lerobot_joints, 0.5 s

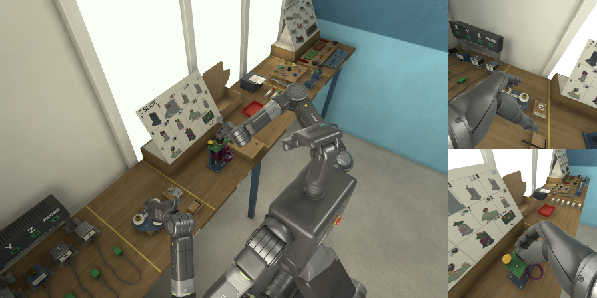R joints 112 26 -102 113 -124 99 -16, 528 -94 207, 58 25 -78, 40 -92 0, 0, tips 16 43 123, 24 51 125, 5 48 122, -9 40 58, -21 40 53. L joints 12 61 13 137 52 -76 94, 439 303 214, 49 -59 -64, -77 -64 0, 96, tips 15 12 123, 21 -106 124, 4 -106 125, -13 -107 122, -28 -104 102. Torso joints 283. Base. Camera -135 555 1145, 47 -48 -74, -73 -68 -2
{"right_j1.pos": 111.7, "right_j2.pos": 25.8, "right_j3.pos": -102.3, "right_j4.pos": 112.8, "right_j5.pos": -123.9, "right_j6.pos": 99.3, "right_j7.pos": -15.9, "right_grip.pos": 0, "right_thumb_x.pos": 15.5, "right_thumb_y.pos": 42.7, "right_thumb_z.pos": 122.6, "right_index_x.pos": 24.4, "right_index_y.pos": 51.2, "right_index_z.pos": 125.3, "right_middle_x.pos": 5.3, "right_middle_y.pos": 48.1, "right_middle_z.pos": 122.1, "right_ring_x.pos": -9.5, "right_ring_y.pos": 40.1, "right_ring_z.pos": 58.4, "right_little_x.pos": -21.2, "right_little_y.pos": 39.8, "right_little_z.pos": 52.9, "left_j1.pos": 11.6, "left_j2.pos": 61.3, "left_j3.pos": 13.3, "left_j4.pos": 136.7, "left_j5.pos": 51.7, "left_j6.pos": -75.9, "left_j7.pos": 94.5, "left_grip.pos": 100, "left_thumb_x.pos": 15.0, "left_thumb_y.pos": 12.0, "left_thumb_z.pos": 123.1, "left_index_x.pos": 21.1, "left_index_y.pos": -105.7, "left_index_z.pos": 124.2, "left_middle_x.pos": 4.0, "left_middle_y.pos": -106.2, "left_middle_z.pos": 125.3, "left_ring_x.pos": -12.6, "left_ring_y.pos": -106.9, "left_ring_z.pos": 121.5, "left_little_x.pos": -28.2, "left_little_y.pos": -104.4, "left_little_z.pos": 102.2, "t1.pos": 282.7, "forward.pos": 0.0, "left.pos": 0.0, "turn_left.pos": 0.0}

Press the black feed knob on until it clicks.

{"right_j1.pos": 110.3, "right_j2.pos": 25.5, "right_j3.pos": -103.4, "right_j4.pos": 112.9, "right_j5.pos": -124.3, "right_j6.pos": 99.0, "right_j7.pos": -15.3, "right_grip.pos": 0, "right_thumb_x.pos": 15.7, "right_thumb_y.pos": 43.6, "right_thumb_z.pos": 122.4, "right_index_x.pos": 24.0, "right_index_y.pos": 51.0, "right_index_z.pos": 125.1, "right_middle_x.pos": 4.9, "right_middle_y.pos": 51.1, "right_middle_z.pos": 125.3, "right_ring_x.pos": -10.1, "right_ring_y.pos": 41.4, "right_ring_z.pos": 59.7, "right_little_x.pos": -20.6, "right_little_y.pos": 39.9, "right_little_z.pos": 54.7, "left_j1.pos": 12.0, "left_j2.pos": 61.4, "left_j3.pos": 13.2, "left_j4.pos": 136.6, "left_j5.pos": 51.9, "left_j6.pos": -76.0, "left_j7.pos": 94.6, "left_grip.pos": 100, "left_thumb_x.pos": 15.0, "left_thumb_y.pos": 11.9, "left_thumb_z.pos": 123.1, "left_index_x.pos": 21.1, "left_index_y.pos": -105.6, "left_index_z.pos": 124.2, "left_middle_x.pos": 4.0, "left_middle_y.pos": -106.2, "left_middle_z.pos": 125.3, "left_ring_x.pos": -12.6, "left_ring_y.pos": -106.9, "left_ring_z.pos": 121.5, "left_little_x.pos": -28.2, "left_little_y.pos": -104.4, "left_little_z.pos": 102.2, "t1.pos": 281.7, "forward.pos": -0.1, "left.pos": -0.1, "turn_left.pos": 0.0}
